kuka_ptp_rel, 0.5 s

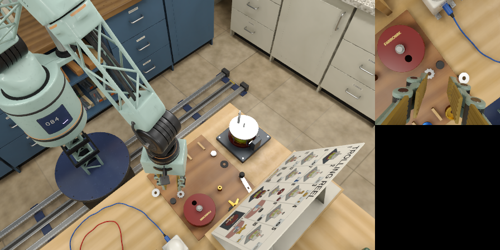R joints -15 42 108 -2 31 63, 745 181 133, -1 -2 -100, -72 -69 2, 39. Torso joints 234. Camera 1101 29 1056, -45 31 -83, 65 75 -7

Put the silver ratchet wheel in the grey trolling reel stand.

PTP_REL {A1 -1.55, A2 4.41, A3 -1.28, A4 -0.24, A5 -2.92, A6 3.01}
